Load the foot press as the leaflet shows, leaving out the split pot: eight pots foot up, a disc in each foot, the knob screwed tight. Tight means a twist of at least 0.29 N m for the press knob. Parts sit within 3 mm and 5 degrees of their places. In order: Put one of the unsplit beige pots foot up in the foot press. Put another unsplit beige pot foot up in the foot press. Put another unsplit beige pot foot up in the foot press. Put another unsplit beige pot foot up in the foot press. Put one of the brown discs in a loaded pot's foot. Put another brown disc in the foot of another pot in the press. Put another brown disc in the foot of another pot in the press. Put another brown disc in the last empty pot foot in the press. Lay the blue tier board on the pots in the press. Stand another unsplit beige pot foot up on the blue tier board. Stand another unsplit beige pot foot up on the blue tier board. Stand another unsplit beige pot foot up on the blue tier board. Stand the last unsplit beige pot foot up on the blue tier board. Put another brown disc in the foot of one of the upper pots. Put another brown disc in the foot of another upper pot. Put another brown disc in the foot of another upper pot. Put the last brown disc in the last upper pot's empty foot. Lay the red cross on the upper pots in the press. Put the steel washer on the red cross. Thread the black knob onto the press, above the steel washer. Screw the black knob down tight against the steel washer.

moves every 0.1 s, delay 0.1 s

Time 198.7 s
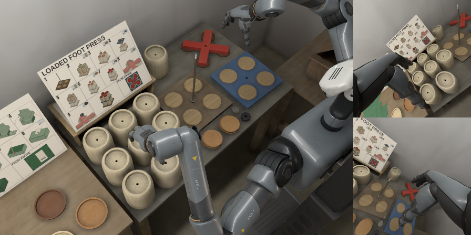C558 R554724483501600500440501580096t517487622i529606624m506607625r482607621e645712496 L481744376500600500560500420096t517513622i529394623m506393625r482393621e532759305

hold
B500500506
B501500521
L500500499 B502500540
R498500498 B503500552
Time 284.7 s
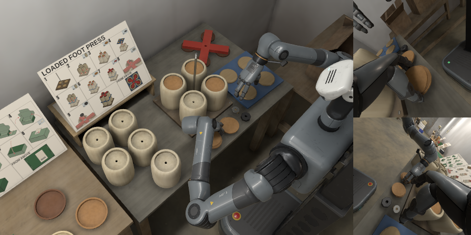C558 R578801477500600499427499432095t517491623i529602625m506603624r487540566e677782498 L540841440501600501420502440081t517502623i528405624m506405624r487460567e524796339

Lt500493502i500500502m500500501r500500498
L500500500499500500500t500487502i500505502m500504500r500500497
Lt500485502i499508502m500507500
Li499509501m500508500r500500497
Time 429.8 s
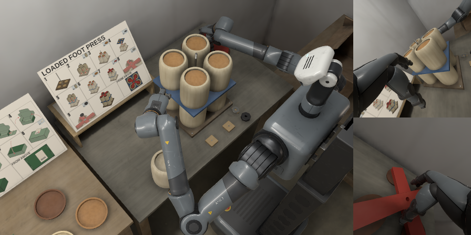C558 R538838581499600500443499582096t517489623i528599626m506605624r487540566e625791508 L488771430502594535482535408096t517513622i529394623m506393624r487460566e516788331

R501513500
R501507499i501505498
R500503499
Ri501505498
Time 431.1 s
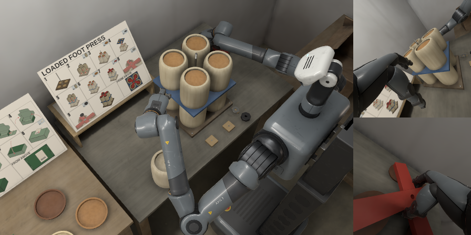C558 R538844581499600500443499582077t517504624i529601625m506595625r487540565e625792507 L488770430502594535482535408096t517513622i529394623m506393624r487460566e516788331

Rt502525498i499490502m500488499r500500497
Rm500488499r500500497
hold
Ri500492502r500500497
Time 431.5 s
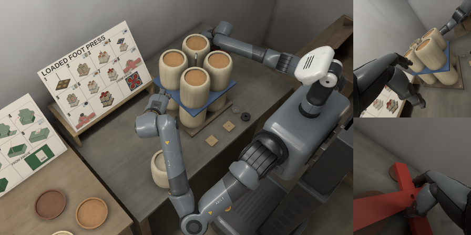C558 R538844581499600500443499582075t517505624i528599626m506594625r487540561e625792507 L488770430502594535482535408096t517513622i529394623m506393624r487460566e516788331

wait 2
Rr500501498
R500500500
R500497500
R500493500r500501499
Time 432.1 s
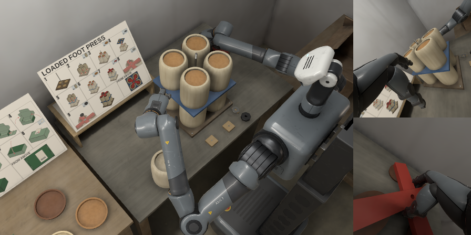C558 R538844581499600500443499582075t517505624i528600625m506594625r487541558e625792507 L488770430502594535482535408096t517513622i529394623m506393624r487460566e516788331

R500485500
R501478499500499500500
R505472497500496500500
R508467493500492500500
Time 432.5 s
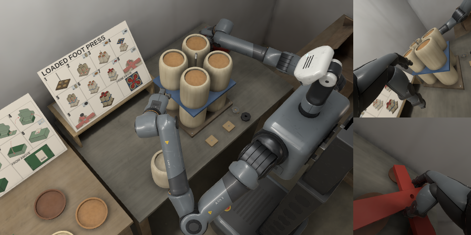C558 R538839581499600500442500582074t517505624i528598626m506594625r487542557e626791508 L488771430502594535482535408096t517513622i529394623m506393624r487460566e516788331

R512460490500488500500
R515452487500485500500
R517448486500484500500i500494501m500487499r500501499e527486511
R516447485500484500500e524483512
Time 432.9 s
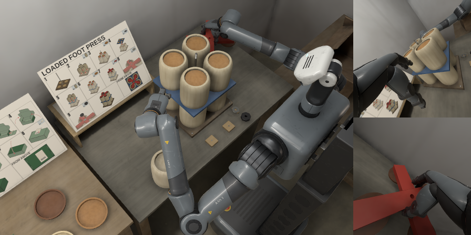C558 R543823578499600500430499571074t517505624i528598626m506594625r487542557e635789511 L488771430502594535482535408096t517513622i529394623m506393624r487460566e516788331

R515447484499484499500
R514446484499484499500
R514445483499483500500
R513447482499483500500
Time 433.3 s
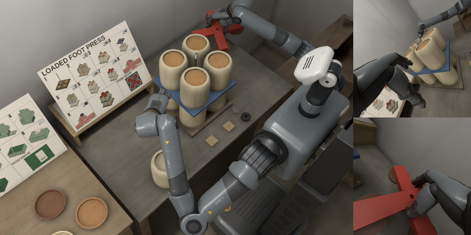C558 R550801571499600500415499553074t516505624i528597626m506594625r486543556e644782515 L488771430502594535482535408096t517513622i529394623m506393624r487460566e516789331

R512447481499484500500
R510446480500484500500
R508447478500484500500
R505448476499484500500
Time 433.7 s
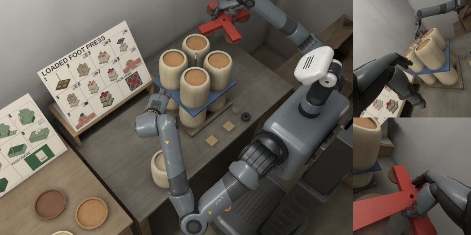C558 R555780564499600500405499531074t516505624i528597626m506594625r486543556e647774518 L488771430502594535482535408096t517513622i529394623m506393624r487460566e516789331

R500450472499483500500
R494452468499483500500
R488457464499484500500t503524498i500496501
R482463461500484500500
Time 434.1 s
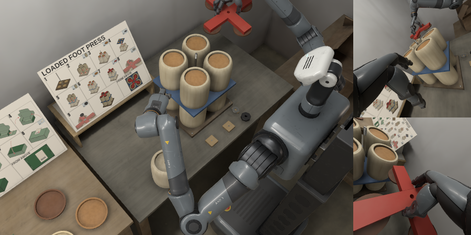C558 R556759552499600499400499506074t516505624i528597626m506594625r486543556e643766521 L488771430502594535482535408096t517513622i529394623m506393624r487460566e516789331

R478470458500484500500
R475475456499484500500e479481502
R473480455499484500500e481481501
R471484455500484500500e476484499
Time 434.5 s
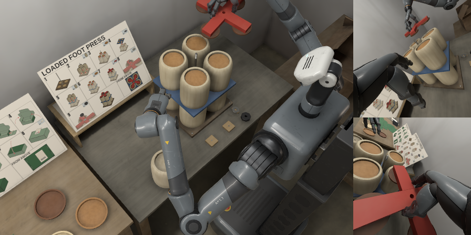C558 R547746534500600499402499482074t517506624i528598626m506594625r486543556e633758522 L488771430502594535482535408096t517513622i529394623m506393624r487460566e516789331

R469488455500484500500e470490496
R468490455499484501500
R468493455499484501500
R470497456499484500500
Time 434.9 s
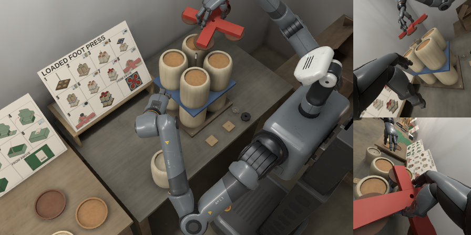C558 R534741515500600499409500459074t517506624i528598626m506594625r486543556e620753521 L488771430502594535482535408096t517513622i529394623m506393624r487460566e516789331

R472503458500485500500
R475510462500486501500
R483516472500488501500
R490521481499491500500
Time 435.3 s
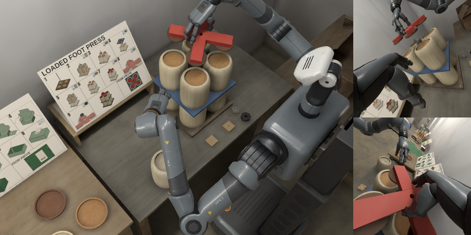C558 R522742496500600499420500439074t517506624i528598626m506594625r486543556e607752516 L488771430502594535482535408096t517513622i529394623m506393624r487460566e516789331

R496521491499494500500
R500519497500496501500
R501515499t501524498i501496501
R501511499
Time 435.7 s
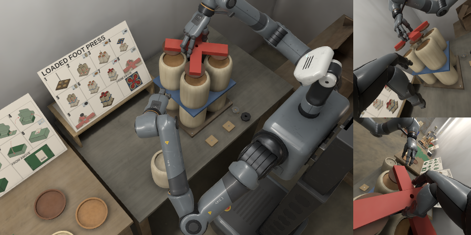C558 R519752491500600498427499431074t517506624i528598626m506594625r486543556e605757515 L488771430502594535482535408096t517513622i529394623m506393624r487460566e516789331

R501506500
Ri501496501
Ri501496501
Ri501496501
